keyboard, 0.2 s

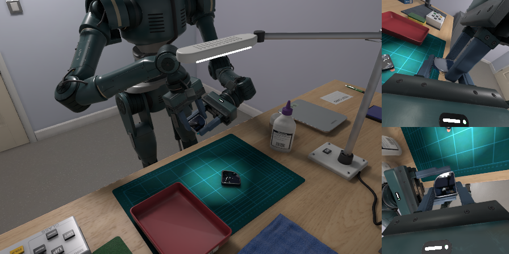R 2 417 689, 32 95 7, -77 30 -56, 52. L 4 427 677, -77 30 -56, -63 -18 76, 52. Camera 535, -2 54 84, 100 3 0

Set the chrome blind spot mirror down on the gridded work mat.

R> x10 L> z13
